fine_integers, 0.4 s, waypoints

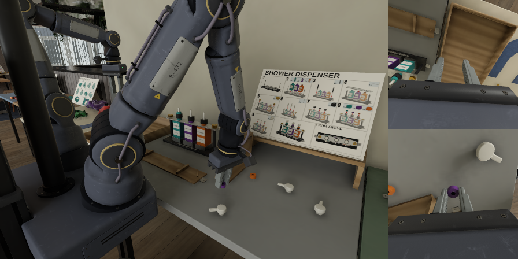R 338 -306 47, 5 17 -98, -97 26 0, 22. L 373 297 280, 0 0 -100, -19 98 0, 38. Base. Camera -163 -608 444, 72 60 -35, 63 -77 -2
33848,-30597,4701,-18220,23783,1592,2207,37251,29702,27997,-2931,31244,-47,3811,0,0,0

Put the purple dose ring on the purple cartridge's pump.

36383,-27198,15829,-18226,23780,1630,1176,37240,29703,28000,-2930,31242,-55,3811,-5,-2,-3
